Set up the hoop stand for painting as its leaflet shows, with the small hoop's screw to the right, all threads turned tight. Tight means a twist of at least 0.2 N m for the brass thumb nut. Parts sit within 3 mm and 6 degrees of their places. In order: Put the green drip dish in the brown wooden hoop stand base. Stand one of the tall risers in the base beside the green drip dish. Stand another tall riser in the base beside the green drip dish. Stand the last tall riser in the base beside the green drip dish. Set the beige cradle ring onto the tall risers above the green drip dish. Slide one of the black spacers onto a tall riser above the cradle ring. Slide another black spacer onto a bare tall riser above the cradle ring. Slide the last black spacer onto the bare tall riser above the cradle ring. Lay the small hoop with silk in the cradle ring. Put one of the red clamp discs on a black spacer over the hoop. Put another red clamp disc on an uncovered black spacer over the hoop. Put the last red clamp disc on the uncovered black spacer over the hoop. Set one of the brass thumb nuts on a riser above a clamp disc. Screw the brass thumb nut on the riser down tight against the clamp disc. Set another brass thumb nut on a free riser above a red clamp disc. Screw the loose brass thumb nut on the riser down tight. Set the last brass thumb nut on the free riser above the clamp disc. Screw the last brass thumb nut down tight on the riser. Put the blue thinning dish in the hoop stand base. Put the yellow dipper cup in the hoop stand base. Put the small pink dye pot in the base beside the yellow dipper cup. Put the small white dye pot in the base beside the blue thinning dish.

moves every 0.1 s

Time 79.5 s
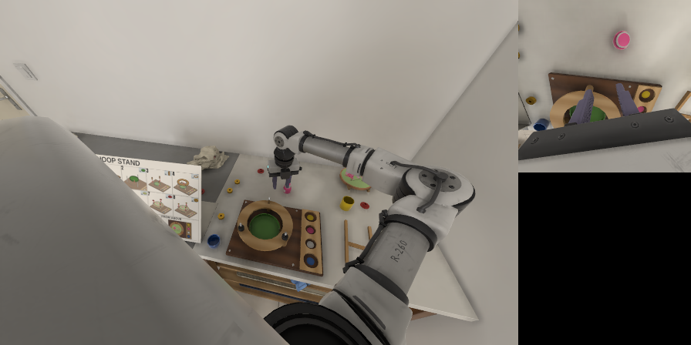C543 R520637370500600500599500515042e577566301

B504501500
B516502500
B533504500
B547506500
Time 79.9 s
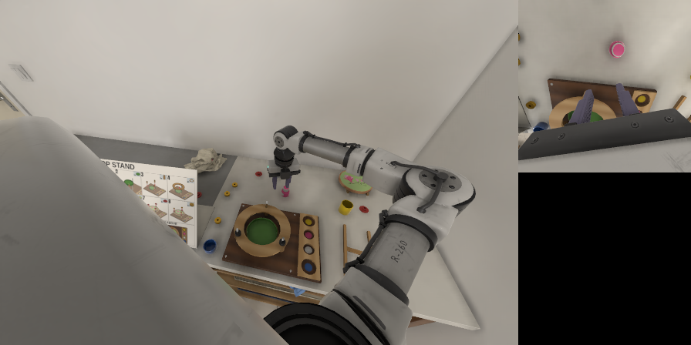C543 R520637370500600500599500515042e578566301

B554507500
B551507500
B541506500
B524503500
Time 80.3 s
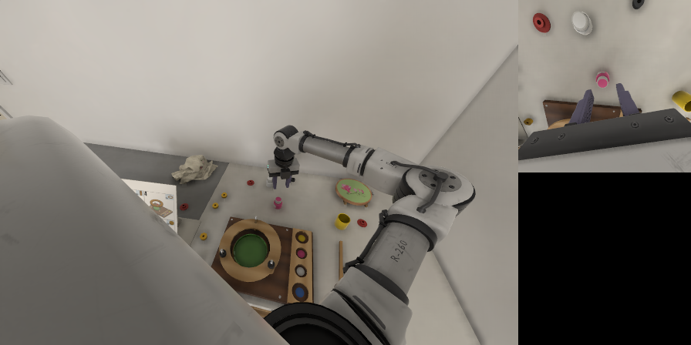C543 R520637370500600500599500515042e576566299

hold
hold
hold
hold
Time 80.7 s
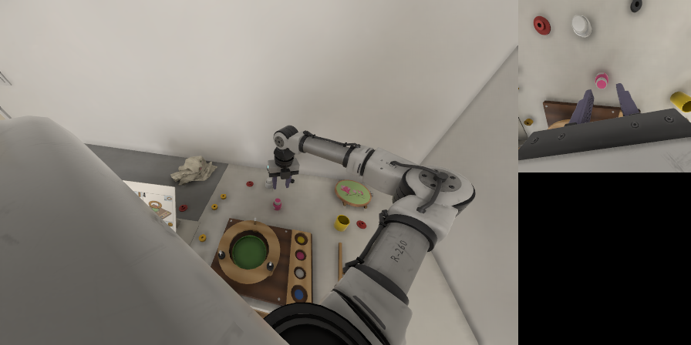C543 R520637370500600500599500515042e578566301

hold
hold
R500499500
hold
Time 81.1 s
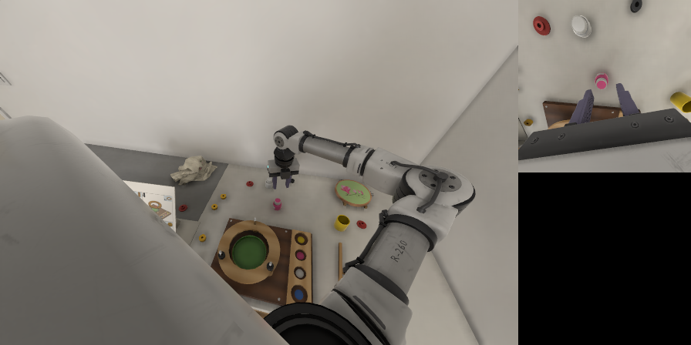C543 R520637370500600500599500515042e577566301

hold
hold
R504501507500502500500
R509504516500504500500
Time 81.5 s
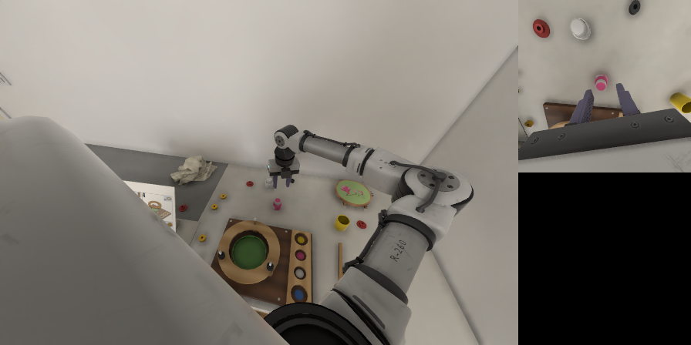C543 R521637372500600500599500513042e577566301

R517507529500507500500
R522510539500510500500e487509516
R526512545500511500500
R526514545501511500500
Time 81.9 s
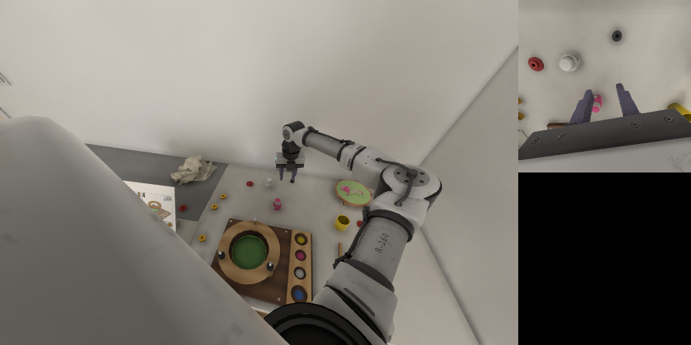C543 R528641385500600499600500502042e572570307

R524516541501511500500
R521518537501510499500e478515521
R517519531501508499500e479513518
R513520525501507500500
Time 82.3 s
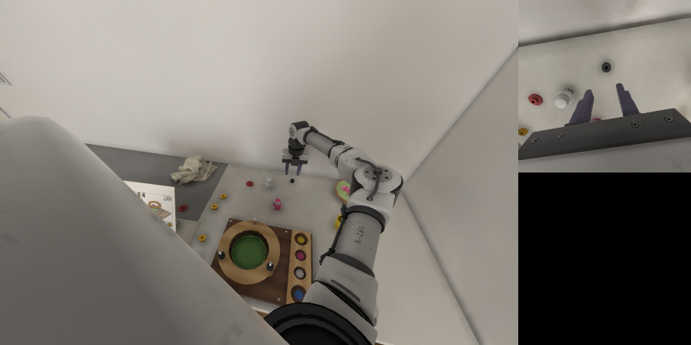C543 R537648400500600500599500488042e564577315

R510522517500507500500
R506522511500506500500
R503520506
R502515502
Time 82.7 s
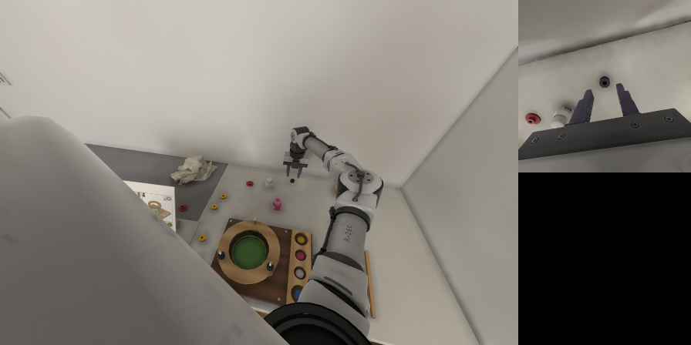C543 R540657406500600499598500480042e559583318

R500509501
R500503500
hold
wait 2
R500505500
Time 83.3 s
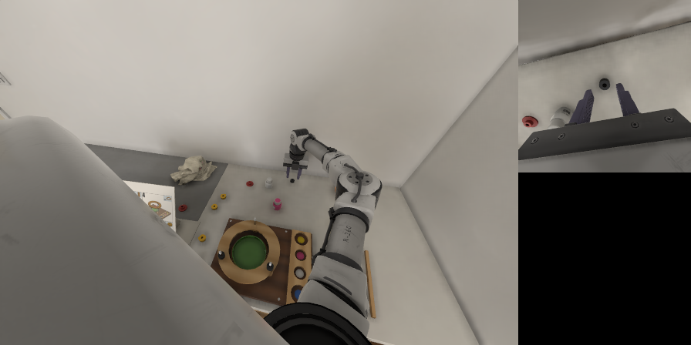C543 R540659406500600500598500481042e559584318

R500510501
R500514501
R500514501
R500512501
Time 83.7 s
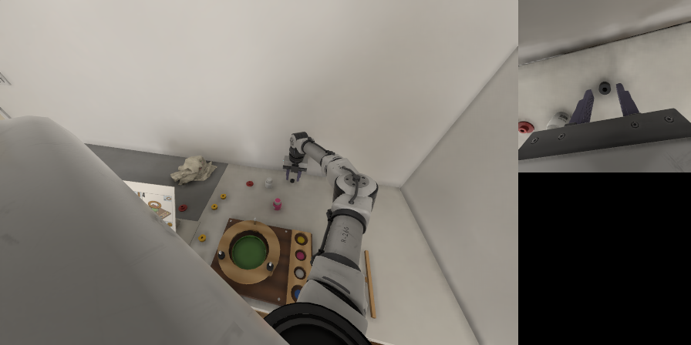C543 R540663406500600500598500480042e558587319

R500508500
R500504500
hold
hold
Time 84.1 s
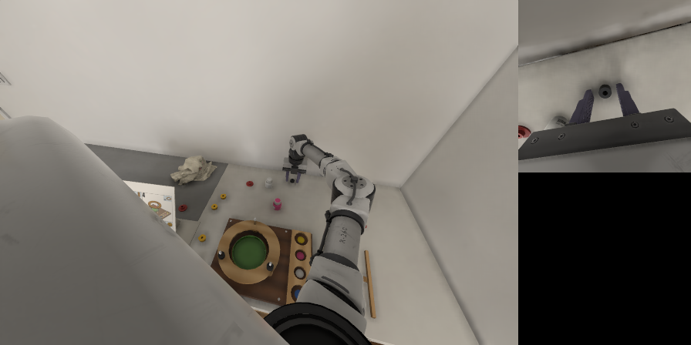C543 R540665406500600500598500481042e558589319

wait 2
R500500500501501500460
R500500500501501500460
R501500500500500500460
R500500500500499500463e499495501
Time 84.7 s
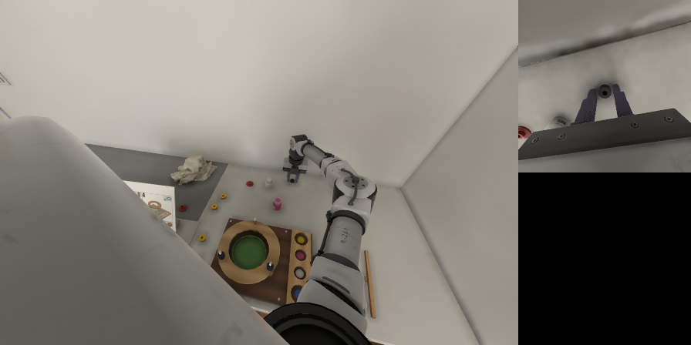C543 R540665406500600500598500480022e558589319

Re499496502
hold
R500496500
R500488500500501500500
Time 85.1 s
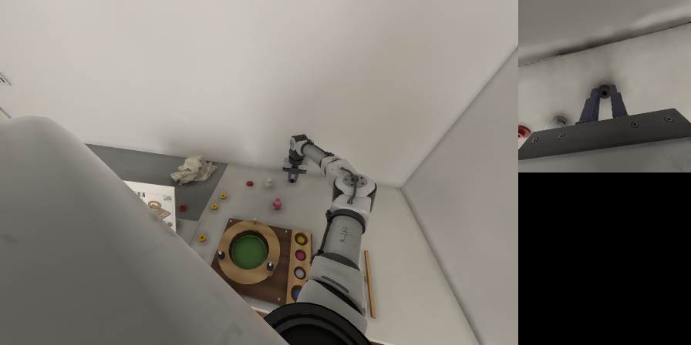C543 R540665406500600500598500480020e558587319

R498478496500502500500
R493471490500503500500
R487469480500504500500
R481470470499506500500e522474482
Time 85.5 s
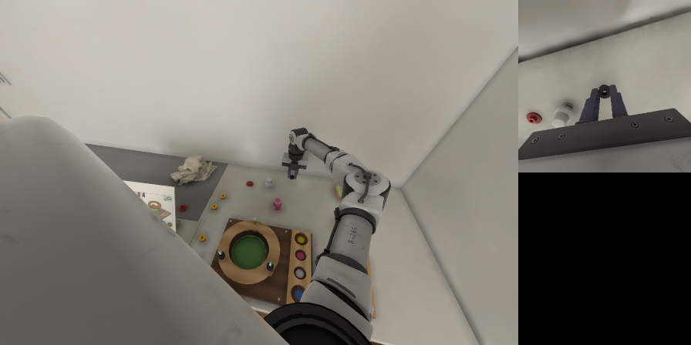C543 R538656403500600501597500477019e563581316

R476474462499507500500e523475480
R472478458499507500500e521476479
R471482456500506500500e519480480
R470485455499506501500e516481481
